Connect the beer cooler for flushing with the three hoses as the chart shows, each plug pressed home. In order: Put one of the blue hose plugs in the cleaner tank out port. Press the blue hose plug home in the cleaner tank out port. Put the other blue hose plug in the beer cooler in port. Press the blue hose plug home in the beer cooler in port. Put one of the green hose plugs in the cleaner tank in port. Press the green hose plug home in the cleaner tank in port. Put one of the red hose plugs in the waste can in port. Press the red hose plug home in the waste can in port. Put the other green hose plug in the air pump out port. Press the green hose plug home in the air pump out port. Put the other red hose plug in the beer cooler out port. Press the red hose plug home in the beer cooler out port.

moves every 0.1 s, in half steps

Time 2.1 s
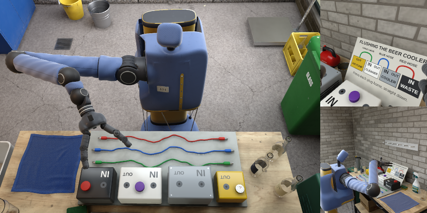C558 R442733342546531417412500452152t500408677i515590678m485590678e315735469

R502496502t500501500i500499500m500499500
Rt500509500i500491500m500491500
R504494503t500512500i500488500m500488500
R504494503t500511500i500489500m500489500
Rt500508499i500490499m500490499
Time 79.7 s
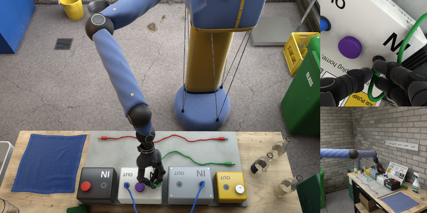C558 R485780327506589455585519549001t500487677i515507678m485512678e434677463

Ri500495500
R502496502t500506498i500497498m500496499
R502498502i500498498
R502504502
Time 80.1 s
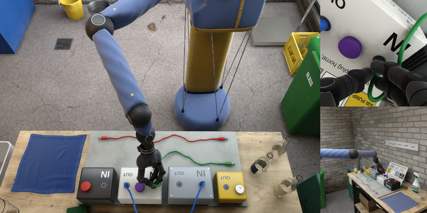C558 R485780327506589454585519549000t500488676i515504677m485512678e434677462

R503510504t500505498
R503516504m500496499
R502520502
R502526502
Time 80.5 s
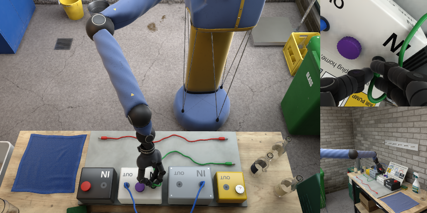C558 R485781327506588454585520548000t500488676i515504677m485512678e434678462

R500532502
R500538502
R501540504
R503536504
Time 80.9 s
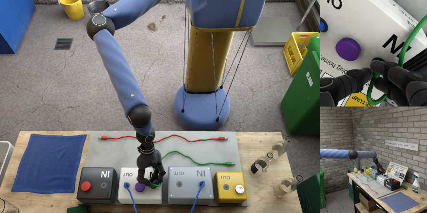C558 R485783327506588453585520548000t500487676i515503676m485511677e434679462

hold
hold
hold
R502512502t500505499i500502501m500497500
R502500502t500498500i500510502m500503501
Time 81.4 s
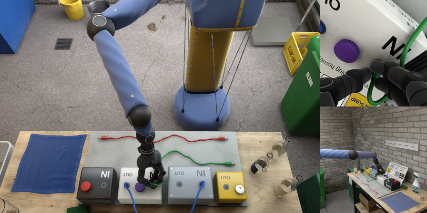C558 R485783328506588454585519548000t500486676i515503677m485512677e434679462

R502494502t500491500i500518502m500510501
R502488502t500488500i500520501m500512500
R503486506t500489500i500521502m500512501
R504486514t500495500i500512501m500509500
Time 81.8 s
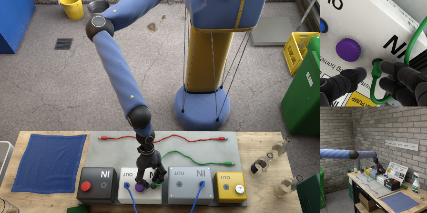C558 R485783327506589455585519549024t500475676i515521678m485522677e434678463

R502488524i500504500m500507500
R501490532i500499500m500505501e486496514
R496486543m500502501e477494524
R494482557i500499500m500498500e467494535
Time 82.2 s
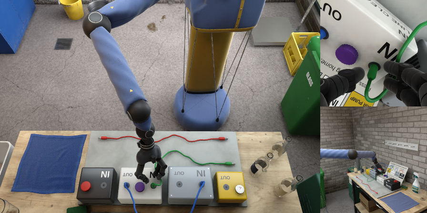C558 R484780334506589454585519549031t500474676i515525678m485528678e429677467

R485478577m500496500e455492551
R479472592
R472472601503494504500
R468474600507488505500
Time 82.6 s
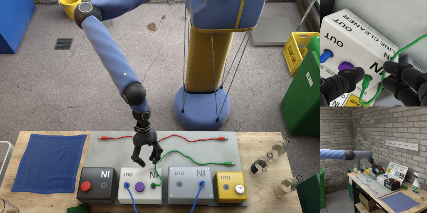C558 R479775352505589454584521550029t500474676i515525678m485525678e418674482

R465480592512480510500
R460484585514474514500e474482542
R451488580516470516500e476484542
R445492577516468514500e476490544
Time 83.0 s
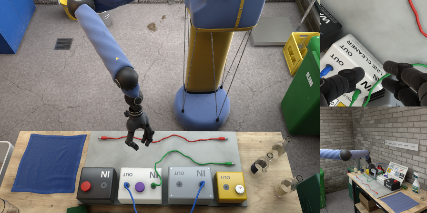C558 R470772371504593463572523566028t500474676i515525678m485525678e410671494

R440498576518466512500e480494539
R434500570518466512500e480494541
R428508561516466512500e485500533
R423516554516466512500e489504524
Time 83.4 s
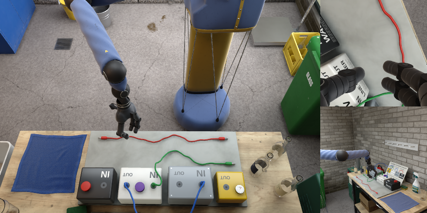C558 R457773385504596473554520582028t500474676i515525678m485525678e405670504

R422522546518466510500e494498513
R421534540518468510500
R422538530515468508500
R423548526515466508500
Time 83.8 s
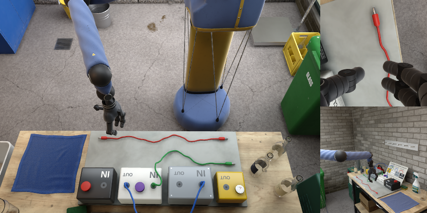C558 R437781395503599488527511596028t500474676i515525678m485525678e403671507

R432556516515466506500
R441564509515468506500
R456566502515472504500e526510446
R471560498511476504500
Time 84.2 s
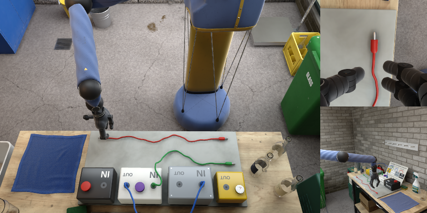C558 R424795397502600500503500600028t500474676i515525678m485525678e407673500

R486546498505486503500
R494536501
R499520504
hold
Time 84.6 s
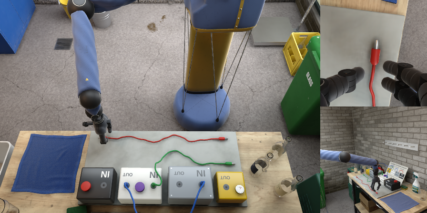C558 R421804397501600502496498600028t500474676i515525678m485525678e409675496

hold
R504496501500500500500
R500498500
R486504502500504502500
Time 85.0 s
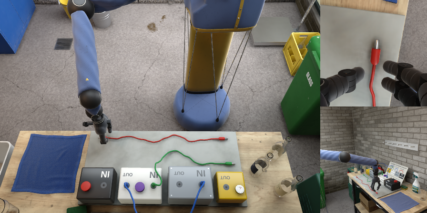C558 R421804397501600502496498600028t500474676i515525678m485525678e409676495

R472512504500510502500
R481518505
R495522505
R502520502
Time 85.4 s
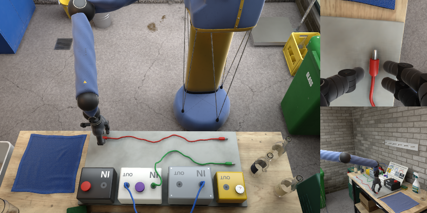C558 R417809397500600503501497600028t500474676i515525678m485525678e409678495

R502514502
R502508502
R503506504
hold
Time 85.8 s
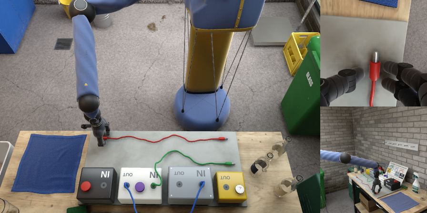C558 R417812397500600503501497600028t500474676i515525678m485525678e410679494

hold
hold
Rt500504500i500495500m500495500
hold
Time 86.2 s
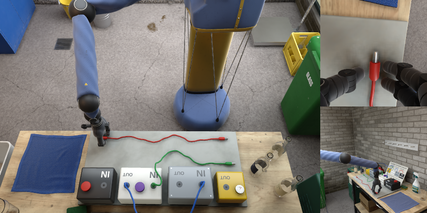C558 R417812397500600502501498600026t500475677i515523678m485523678e410679494

Rt500505500i500495500m500495500
Rt500505500i500495500m500495500
Rt500505500i500495500m500495500
Rt500505500i500495500m500495500
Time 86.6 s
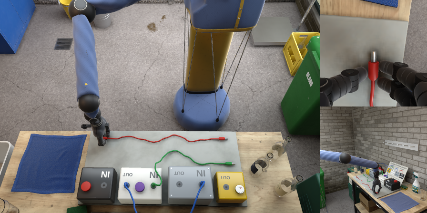C558 R417812397500600502501498600016t500478677i515517678m485517678e410679494

Rt500506500i500495500m500494500
Rt500506500i500495500m500494500
Rt500501499i500500499m500494500
Rt500504498i500498499m500499499
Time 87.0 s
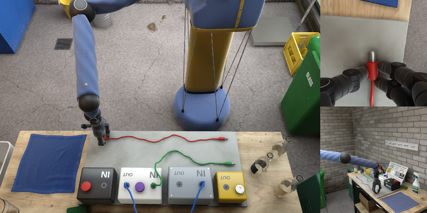C558 R417812397500600502501498600012t500479678i515515678m485512679e409679494

Rt500513495i500491497m500492497
Rt500522491i500484494m500486493
Rt500528487i500480491m500481491
Rt500526488
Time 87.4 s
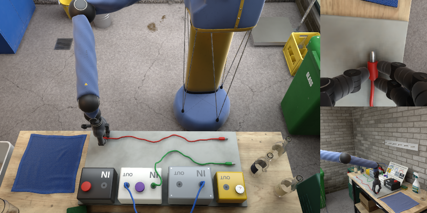C558 R417812397500600502501498600008t500482676i515514678m485512678e410679494

R502494502
R502488502
R502482502t500523490i500482493m500483493
R503478504t500518492i500486494m500486494
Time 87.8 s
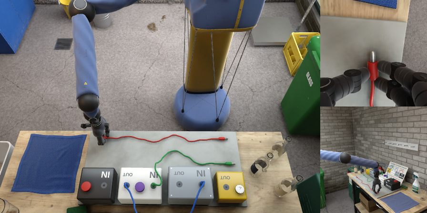C558 R417810397500600502501498600008t500482676i515514678m485512678e409678495

R503480504
Rt500518493i500485494m500486494
hold
hold
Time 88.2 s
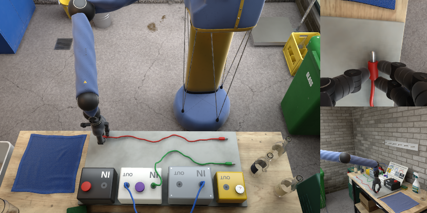C558 R417808397500600502501498600009t500483677i515515679m485512678e409678495

R502472500498506500500t500523489i500481492m500482492
R504448497496512501500t500525488i500480491m500481491
R507438491490520499500
R510440482486528498500e487488524
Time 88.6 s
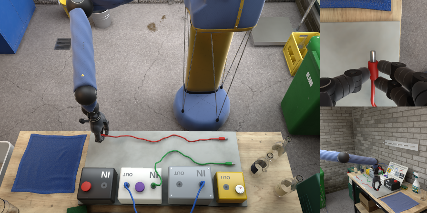C558 R417799395500600497512503599008t500483676i515515678m485512678e407676499

R508446475484532498500t500526487i500478490m500479490e491490520
R511448464483534496500t500524488i500479491m500480491e494496513
R510454460483534496500e495498509
R512460456483532496500
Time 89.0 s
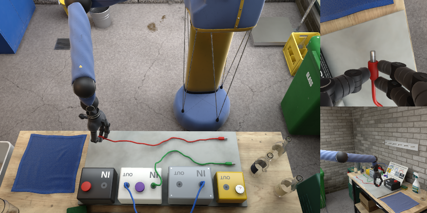C558 R419788386500599484537514592008t500483676i515515679m485512679e405673504

R513462454481532495500
R511466454481532493500
R511466452482532490500t500526488i500478490m500479490
R513472450482532490500t500524489i500479491m500480491
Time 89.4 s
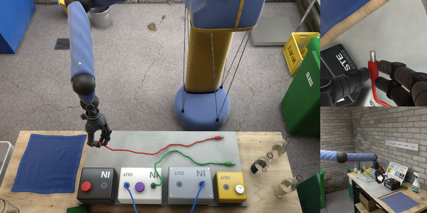C558 R421782375500596472559522578008t500483676i515515679m485512679e405674504

R512476448482532490500
R512476446480530489500t500525487i500478490m500479490
R510478444480530489500t500525488
R510482446482530487500t500527486i500477489m500478489e506506489
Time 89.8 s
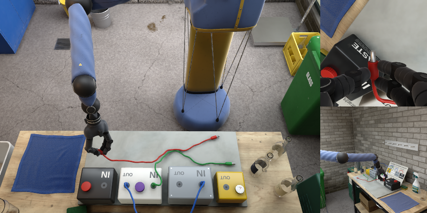C558 R424778362500591460577526558008t500484676i515515679m485512679e405675503

R510484446482530487500t500526487i500477490
R510484444482530485500t500527486
R510488444480528485500t500530484i500474488m500475487
R510492444479528483500t500533482i500472486m500473486
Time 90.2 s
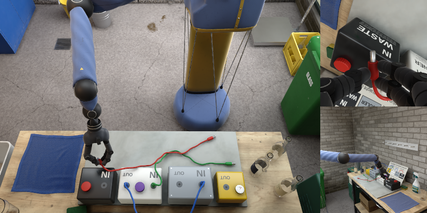C558 R425776349500585448591522536007t500484676i515515679m485512679e407677500

R510492442481528483500
R508496444481528483500t500532482
R508498442481526481500
R506502445481526479500e513524478
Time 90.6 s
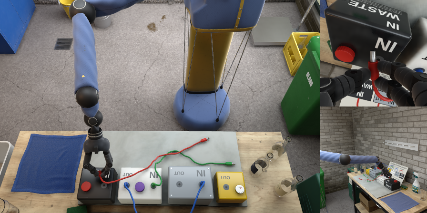C558 R427776335501578438598511515007t500484676i515515679m485513679e409682496

R506504445481526479500
R504506447481524481500
R505508455488514488500
R503508465493506495500
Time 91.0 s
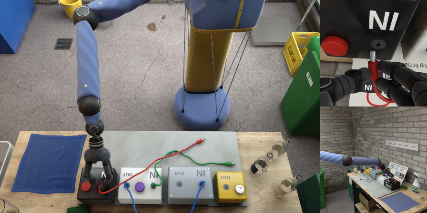C558 R428778323501572430600500500007t500484676i515515679m485512679e412687490

R501502482
hold
hold
hold
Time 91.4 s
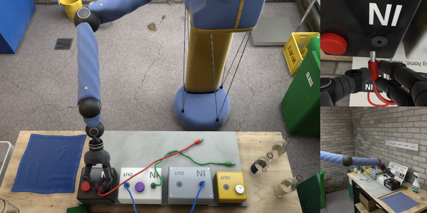C558 R427779322500571429600500500007t500484676i515515679m485512679e413688489

hold
R505498505486502498500
R506500511471504496500
R505500519465504497500
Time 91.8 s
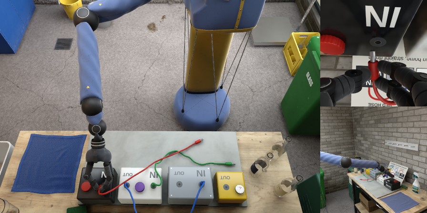C558 R428779323500561421600498498007t500484676i515515679m485512679e411690494

R505498518465502497500
R507500517465502495500e489532532
R508502515465502495500e495534521
R506504515463502495500
